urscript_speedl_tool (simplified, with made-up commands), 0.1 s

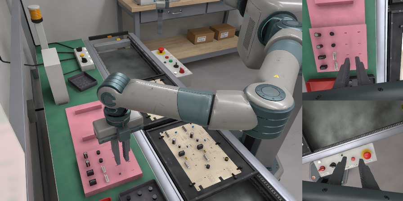R 53 510 1290, 0 100 0, 4 0 100, 36. L -84 596 471, -1 100 1, 89 0 46, 17. Base. Camera 662, 1 62 79, 100 -1 0

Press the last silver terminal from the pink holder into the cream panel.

right: speedl(in_tool([0.000, 0.000, 0.000, 0.00, 0.00, 0.00]), a=5)
right: rq_move(183)
left: speedl(in_tool([-0.055, -0.036, 0.027, 0.00, 0.00, 0.00]), a=5)
left: rq_move(222)
set_base([0.000, 0.000, 0.00])
